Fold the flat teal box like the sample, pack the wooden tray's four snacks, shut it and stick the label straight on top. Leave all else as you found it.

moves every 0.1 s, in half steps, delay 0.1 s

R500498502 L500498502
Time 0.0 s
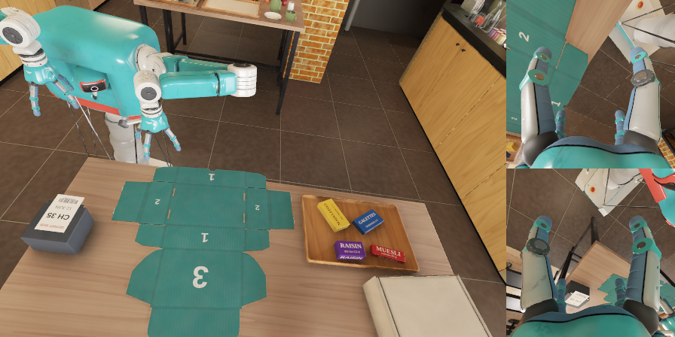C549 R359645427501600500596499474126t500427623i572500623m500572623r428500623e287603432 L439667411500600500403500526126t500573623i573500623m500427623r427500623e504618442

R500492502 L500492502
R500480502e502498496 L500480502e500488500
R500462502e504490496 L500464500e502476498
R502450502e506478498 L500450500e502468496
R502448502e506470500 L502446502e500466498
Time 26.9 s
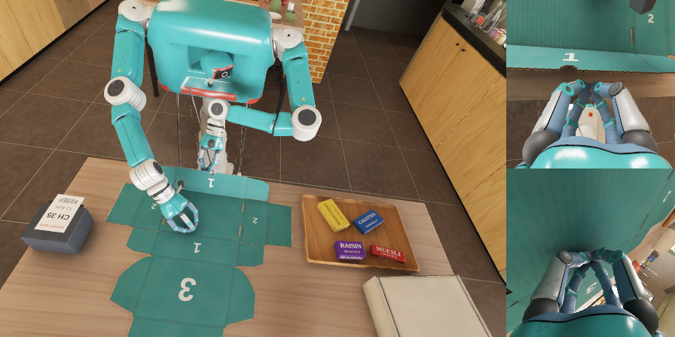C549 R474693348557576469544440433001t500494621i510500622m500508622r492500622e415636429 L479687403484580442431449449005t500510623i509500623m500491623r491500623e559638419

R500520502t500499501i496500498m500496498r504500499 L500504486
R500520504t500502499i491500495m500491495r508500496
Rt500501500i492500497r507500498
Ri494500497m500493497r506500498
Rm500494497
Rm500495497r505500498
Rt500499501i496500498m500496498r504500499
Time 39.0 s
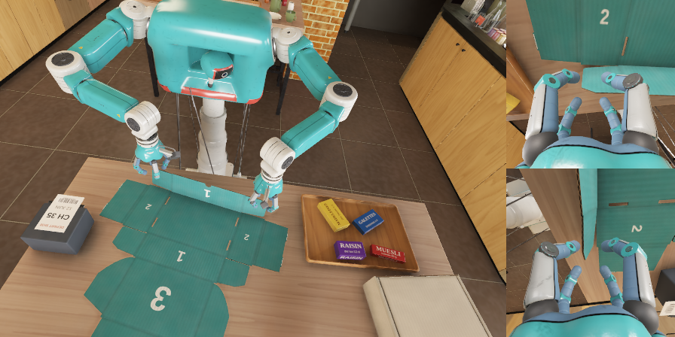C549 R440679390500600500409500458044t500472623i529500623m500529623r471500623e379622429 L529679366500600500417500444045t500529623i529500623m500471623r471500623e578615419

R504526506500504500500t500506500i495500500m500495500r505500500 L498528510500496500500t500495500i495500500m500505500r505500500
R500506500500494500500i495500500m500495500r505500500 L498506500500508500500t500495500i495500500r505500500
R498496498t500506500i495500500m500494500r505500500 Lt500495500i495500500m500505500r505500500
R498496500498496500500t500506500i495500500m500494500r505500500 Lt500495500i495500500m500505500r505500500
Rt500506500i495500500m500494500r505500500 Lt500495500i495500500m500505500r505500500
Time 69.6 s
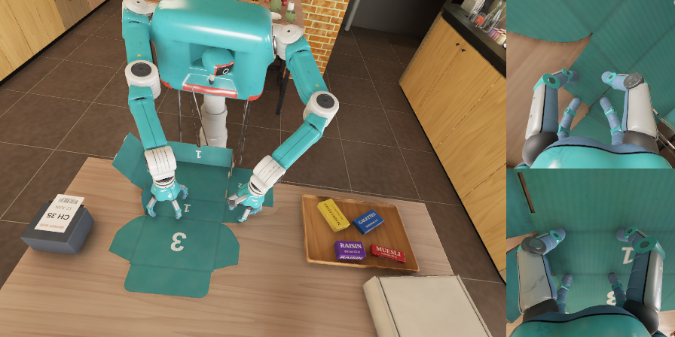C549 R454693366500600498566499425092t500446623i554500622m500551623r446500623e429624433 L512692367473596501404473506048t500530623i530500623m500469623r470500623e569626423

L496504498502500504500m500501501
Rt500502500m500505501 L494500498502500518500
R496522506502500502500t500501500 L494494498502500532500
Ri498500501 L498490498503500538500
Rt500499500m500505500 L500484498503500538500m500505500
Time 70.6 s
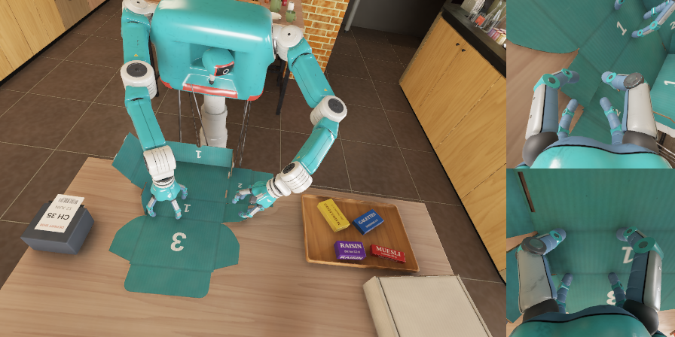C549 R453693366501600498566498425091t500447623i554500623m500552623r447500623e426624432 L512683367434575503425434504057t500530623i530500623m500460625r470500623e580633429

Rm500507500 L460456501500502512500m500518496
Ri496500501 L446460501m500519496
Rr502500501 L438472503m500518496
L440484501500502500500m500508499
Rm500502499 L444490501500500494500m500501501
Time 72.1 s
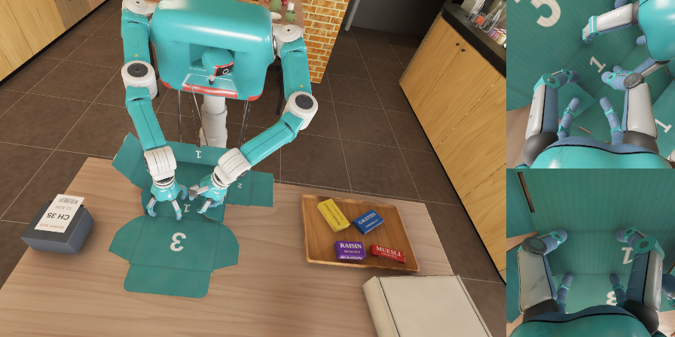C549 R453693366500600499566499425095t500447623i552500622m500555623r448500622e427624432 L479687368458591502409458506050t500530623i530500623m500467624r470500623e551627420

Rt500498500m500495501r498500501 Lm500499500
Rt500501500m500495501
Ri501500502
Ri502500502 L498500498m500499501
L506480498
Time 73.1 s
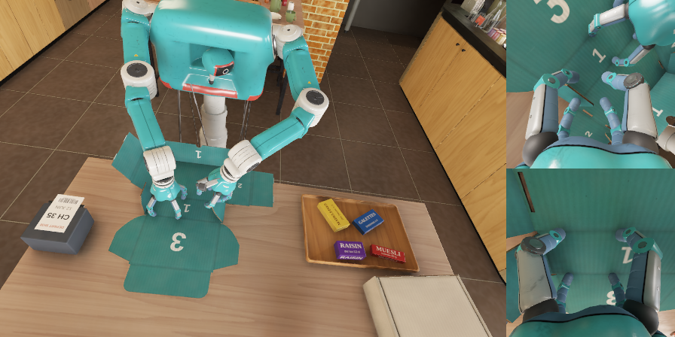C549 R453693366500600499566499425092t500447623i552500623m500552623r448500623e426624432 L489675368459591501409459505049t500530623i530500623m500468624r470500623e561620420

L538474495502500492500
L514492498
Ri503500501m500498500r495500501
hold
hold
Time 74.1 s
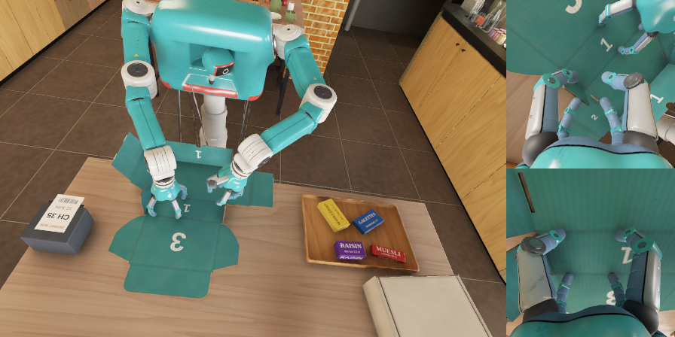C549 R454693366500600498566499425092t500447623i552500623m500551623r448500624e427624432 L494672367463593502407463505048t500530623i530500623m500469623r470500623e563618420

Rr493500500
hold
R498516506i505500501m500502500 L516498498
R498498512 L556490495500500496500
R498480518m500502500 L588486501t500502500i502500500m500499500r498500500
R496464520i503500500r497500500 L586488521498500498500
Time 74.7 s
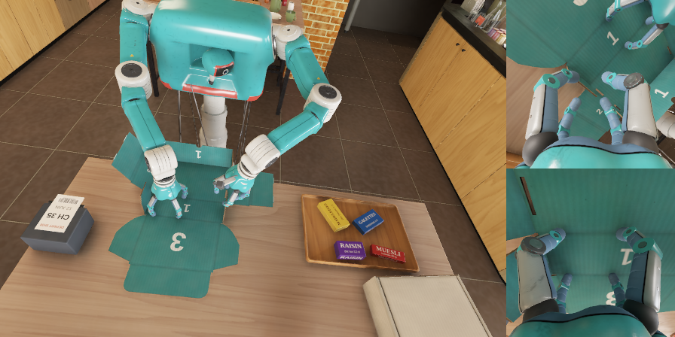C549 R453691368500600499566500425093t500447623i556500624m500553623r442500624e419623430 L505671366464593502407464505048t500531623i531500623m500469623r469500623e571617422

R500460528i498500499m500500499r503500499e448474489 L573498543t500504500i504500500m500496500r496500500
R503474536i497500499m500499500r505500499 L559508559500500502500
R501490542 L549514567502500504500t500505500i505500500m500495500r495500500
R501496546 L547516571502500504500m500496500
R503492546i499500500r501500500 L545516571500500504500t500505500i506500500m500495500r495500500
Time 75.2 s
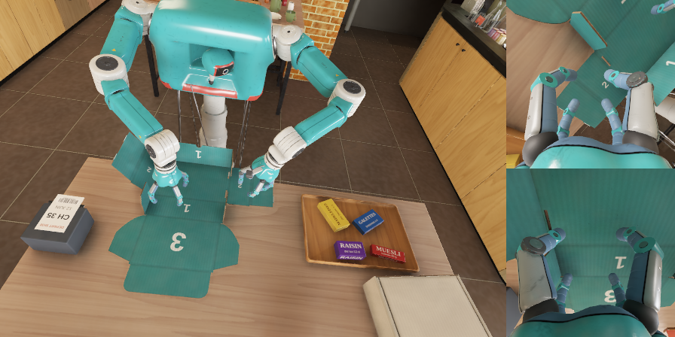C549 R454686376500600499566500425093t500447623i554500623m500553623r447500623e407619429 L519673380463593502407463505057t500536623i535500623m500465623r465500623e588617430

R503492546 L545516571500500504500m500496500
R503494544 L545516569500500504500t500505500i506500500m500494500r494500500
R503496544 L545516571502500506500
R503496546 L545516571502502506500t500505500i505500500m500494500r494500500
R503494546e476490502 L545516571500502504500
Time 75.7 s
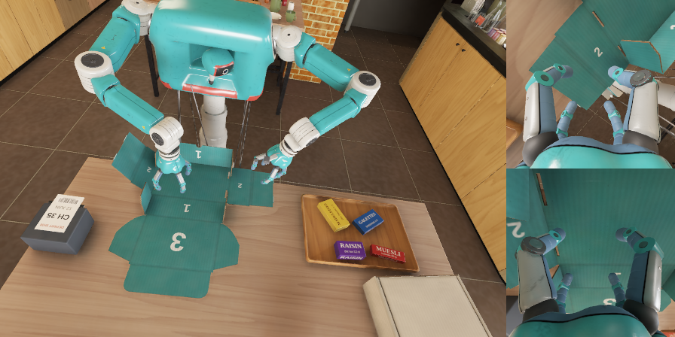C549 R455685389500600499566500425092t500447623i553500623m500552623r447500623e396618430 L533678401458591502409458505071t500542623i542500623m500458623r458500623e608616448

R503494538 L537514559500500504500
R500496520 L520506532
L506500510
hold
L500498500
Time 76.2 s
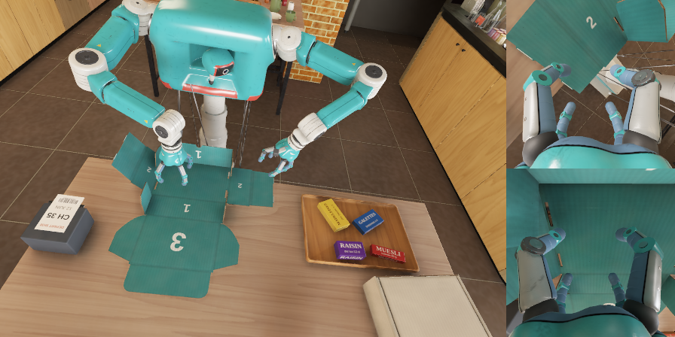C549 R455685394500600499566500425092t500447623i553500623m500552623r447500623e393617430 L538680409456590502410456505076t500544623i544500623m500455623r455500623e613614455

hold
hold
R500496502 L500496502
L502496504
hold
hold
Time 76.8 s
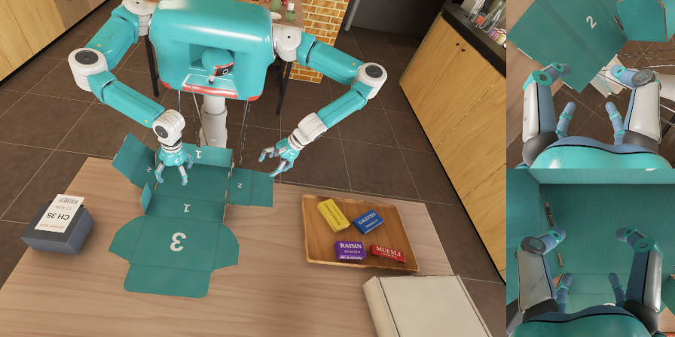C549 R455685394500600500566500425092t500447623i553500623m500552623r447500623e393617430 L538680409456590502410456505076t500544623i544500623m500455623r455500623e614614456

hold
R502512500 L506512500500500510500
R502526500 L510528500500500522500
R502530502 L514534502502500526500
R502522502 L514532502502500526500
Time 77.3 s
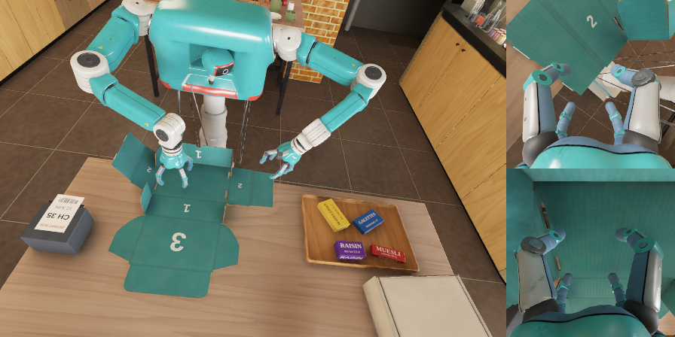C549 R455689394500600500566500425092t500447623i553500623m500552623r447500623e394619430 L539684409447585503415447505076t500544623i544500623m500455623r455500623e615616458

R500518502 L512530500500500524500
R500516500 L508526500500500520500
R500514502 L504520500500500518500
R500512502m500501500 L500516502500500514500
L500510500500500508500
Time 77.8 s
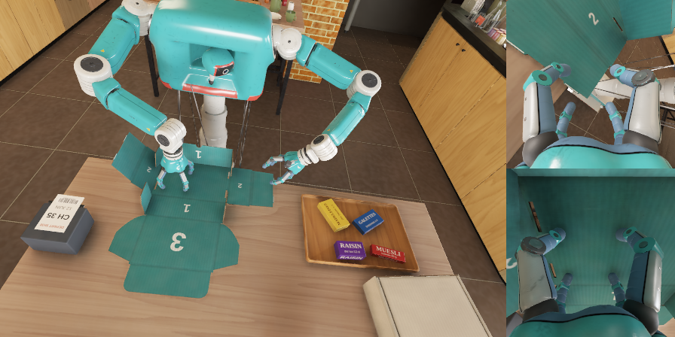C549 R455693393500600499566499425092t500447623i553500623m500552623r447500623e395622430 L541692409431572504428430504076t500544623i544500623m500455623r455500623e616625463

hold
hold
Rr500500501
Rm500502501 L498498502
Rm500503501 L486496502500500502500
Ri500500501 L472496500500500504500
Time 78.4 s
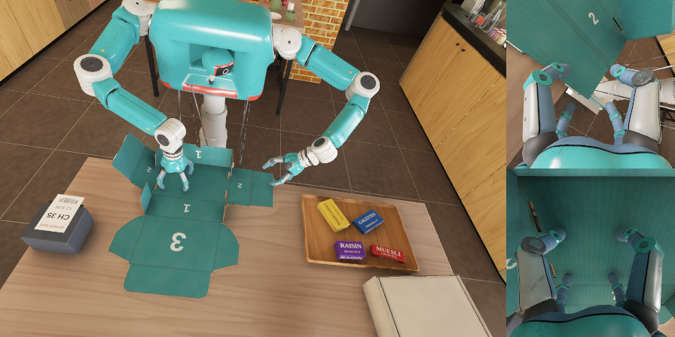C549 R455693393500600499566499425092t500447623i553500623m500552623r447500623e395622430 L540692409429571504429429504076t500544623i544500623m500455623r455500623e615626463

L466494501
L470490502
Rm500504500 L482478502
L492466500
L494452500500500496500
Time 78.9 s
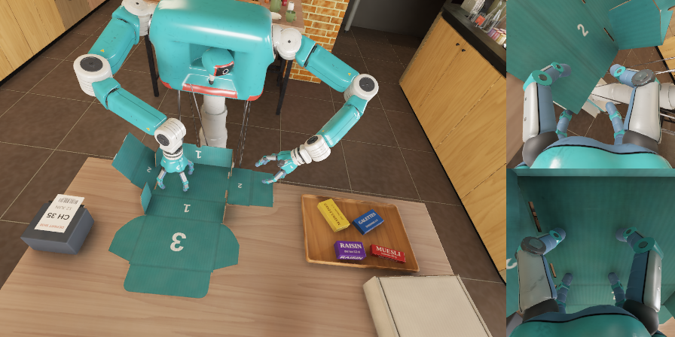C549 R455693393501600499566498425092t500447623i553500623m500552623r447500623e395622430 L534689410428570504430428504076t500544623i544500623m500455623r455500623e615626461

Rm500505500 L492442500500500494500e506456494
L486436500
L480430502500500498500m500501500
L470428502
L460426503
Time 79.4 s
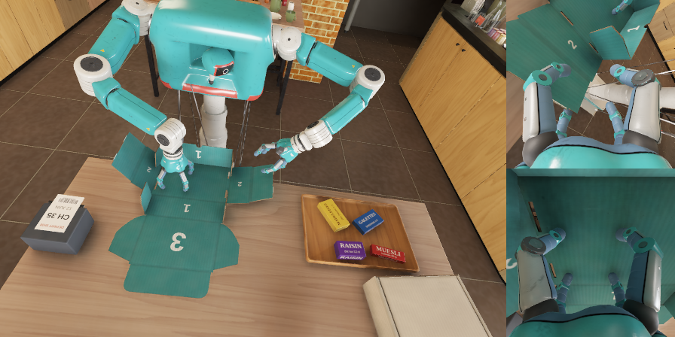C549 R455693393501600499566499425092t500447623i553500623m500552623r447500623e395622430 L530673410431572504428431504078t500545623i544500623m500453623r455500623e615615459

Rm500505499 L446428503m500503500
L436434505
L426444505500500496500
Rm500499500 L420456505500500490500
Rm500497500 L410468505500500484500m500503500
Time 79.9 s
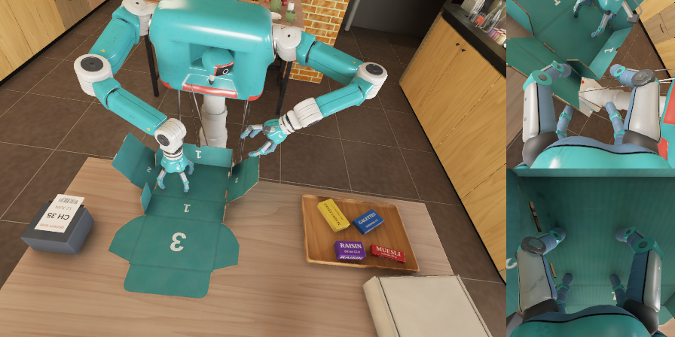C549 R455693393500600499566499425097t500447623i553500623m500557623r447500623e395622430 L514656411433574503426433505077t500545623i544500623m500454623r455500623e608611448

L406480507500500478500m500503500
L408492507500500478500m500503500
L414504505500500478500e411486429
L422514505500500480500e409488439
L432518505500500482500
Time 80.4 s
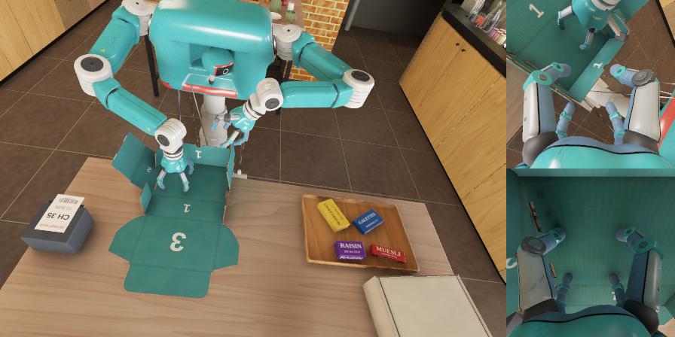C549 R455693393500600499566499425094t500447623i553500623m500554623r447500623e395622430 L492654412447585503415447505075t500545623i544500623m500456623r455500623e590608431

Rr501500501 L444518503500500486500
L454518503500500490500
L472510502
L490502500
hold
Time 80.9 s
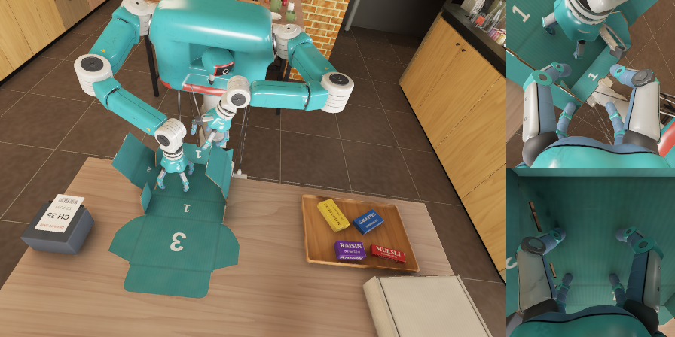C549 R455693393500600499566499425094t500447623i553500623m500554623r447500623e395622430 L478659413458591503409458506076t500545623i544500623m500455623r455500623e573608422

L504498498
Rr501500500 L524488498
L548478497
L568474497500500500500m500501501
L578476495
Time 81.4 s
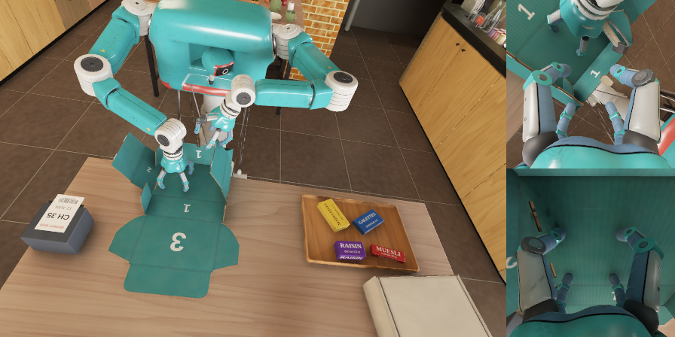C549 R455693393500600499566499425094t500447623i553500623m500554623r447500623e395622430 L485656412458591502410458505075t500545623i544500623m500456623r455500623e582606425

L580482495
Ri499500501 L582488495
L574482497500500498500m500500499
L562478497500500496500m500499499
Rr501500501 L536484497
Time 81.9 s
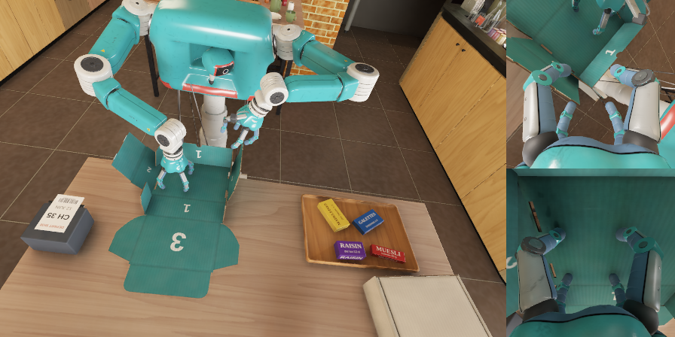C549 R455693393500600499566499425094t500447623i553500623m500554623r447500623e395622430 L506651411458591502409458505075t500545623i544500623m500456624r455500623e598602437

L512494500500500498500
hold
L500498498
R500510504i500500501r500500501 L500500492500502498500t500496500i496500500m500504500r504500500
R504502506 L497510454496512490500t500495500i495500500m500505500r505500500
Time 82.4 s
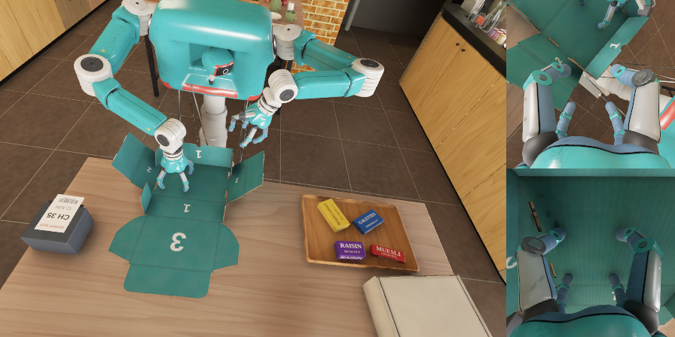C549 R455693393500600499566499425094t500447623i553500623m500554623r447500623e395622430 L510650411460591502409460505076t500545623i544500623m500455623r455500623e598602437

R508490508t500499500i502500500m500501501r499500501 L495520414490524480500t500491500i491500500m500509500r509500500e445502457
R512480508 L492526394488532476500t500488500i488500500m500512500r512500500
R514472508t500497500i504500499m500502500r498500499 L488526396488534476500t500488500i488500500m500512500r512500500
R516472510t500498500r498500499 L480530400488538476500t500495500i495500500m500506500r506500500
R518478512t500497500i503500500m500503500r497500499 L473534404488544478500t500495499i492500498m500507499r508500498
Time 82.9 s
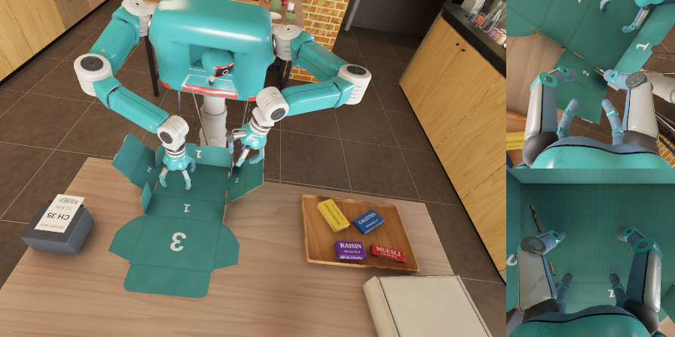C549 R458690395500600500566500425096t500446623i554500623m500555623r446500624e396620430 L509655390476597503407476528052t500532623i533500624m500467623r466500624e584603427

R520484512r497500500 L463538407490548478500t500497500i496500500m500503500r504500500
R522486514t500497500i503500500m500503500r497500500 L461542413490550478500t500497499i496500499m500503499r504500499
R522488514t500497500m500502500r497500500 L469550436492548482500t500495499i492500498m500507498r508500498
R522490512i502500500m500502500 L481554464494542486500t500499500i498500500m500501500r501500500
R516492510 L494538484496526492500t500497500i494500499m500505499r505500499
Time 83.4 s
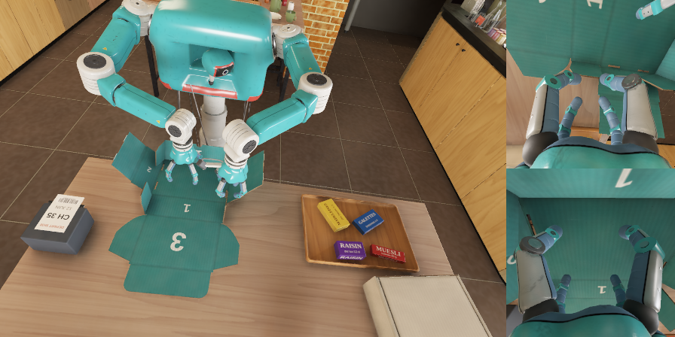C549 R463686398500600500566500425103t500442623i558500623m500558623r442500623e399619429 L500667366496600502426496567040t500526622i526500622m500473622r474500622e554608417

Lt500502501i503500501m500498501r497500501
Lt500501501i503500501m500499501
Lr497500501
hold
hold
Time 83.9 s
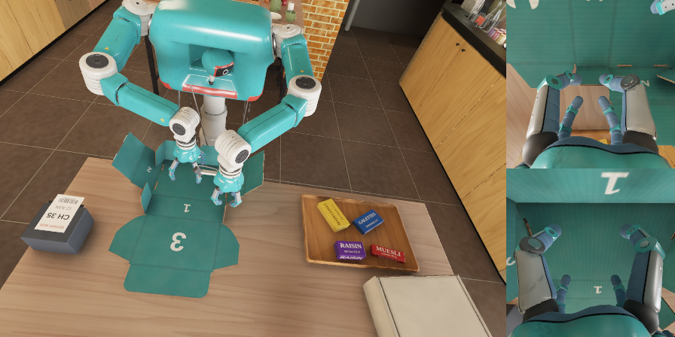C549 R465685399500600500566500425106t500440623i559500623m500559623r441500623e400618429 L500672364500600500434500575039t500526623i526500623m500474623r474500623e550610417

hold
R500500500
hold
R500498502
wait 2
R500506502 L500516500i499500500r501500500
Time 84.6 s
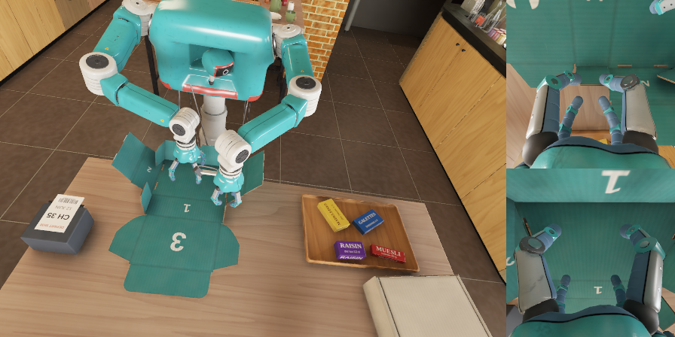C549 R465685399500600500566500425106t500440623i559500623m500559623r441500623e400619429 L500672364500600500434500575039t500526623i526500623m500474623r474500623e550610417

R500516502 L502534498t500499500
R502522502e510508500 L502542498m500501500
R502520502 L502538498t500495500i496500500m500504500r504500500
R502516502 L500524502t500494500i495500500r504500500
R502516504 Li495500500m500505500r505500500
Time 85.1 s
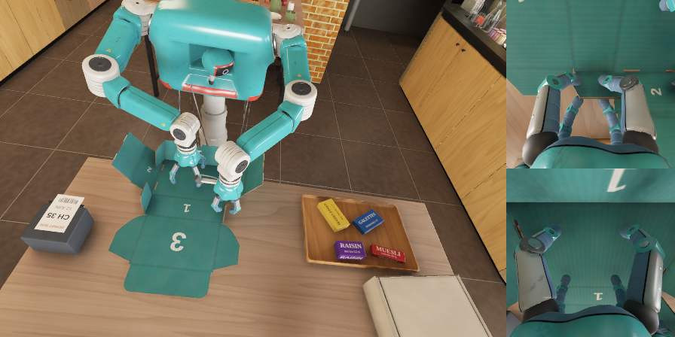C549 R465691399500600500566500425106t500440623i559500623m500559623r441500623e402621429 L500681363500600500434500575033t500522623i523500623m500476623r476500623e548615417

R502514502 Lt500494500i495500500m500505500r505500500
R500514502500502500500 Lt500494500i495500500m500505500r505500500
R498514502 Lt500494500i495500500m500505500r505500500
R498520502 Lt500494500i495500500m500505500r505500500
R498520502 Lt500494500i495500500m500505500r505500500
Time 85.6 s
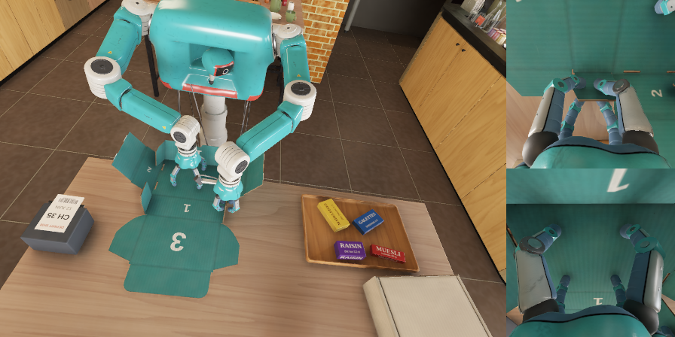C549 R466693399501600499566499425105t500440623i559500623m500559623r440500623e402622430 L500681364500600500434500575020t500515623i517500623m500482623r482500623e548615417

Lt500494500i495500500m500505500r505500500
R498520502m500501500 Lt500494500i494500500m500505500r505500500
Rr500500501 Lt500494500i494500500m500505500r505500500
L500496502t500494500i494500500m500505500r505500500
L500492506t500499499i494500500m500502500r500500499
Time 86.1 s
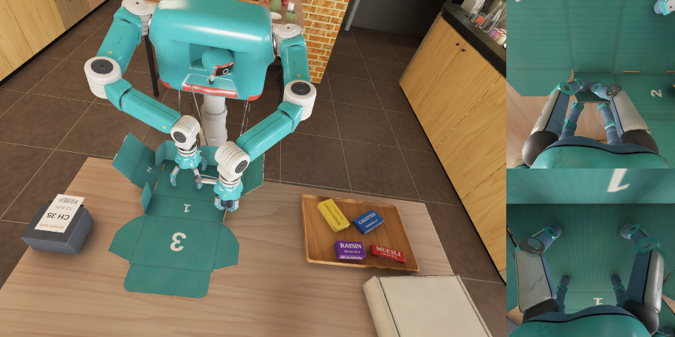C549 R466693399501600499566499425105t500440623i559500623m500559623r440500623e402622430 L500681364500600500434500575006t500507625i510500624m500488624r488500624e548615417

Rm500502500 L500488514i493500499m500501499r500500499
L498486520t500492495i492500495m500509495r509500495
L500486526t500482490i479500485m500522487r522500487
R498520502502500502500t500501500r500500501 L502486528t500475483i470500474m500532476r532500477
L502488532t500474480i468500471m500532474r533500474
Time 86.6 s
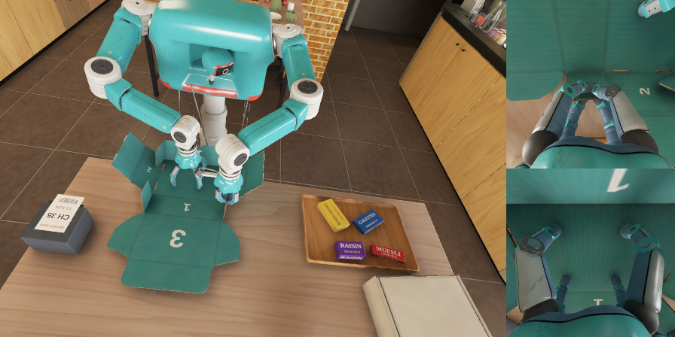C549 R466693399500600499566499425105t500440623i560500623m500559623r440500623e402622430 L500678369500600500434500575001t500506624i507500623m500491622r491500622e554613417

L503492536i469500473m500530476
Ri500500501 L503496538r531500475
Rr499500501 L499500540
Ri497500501 L497508542
Rm500501501r498500501 L499516542
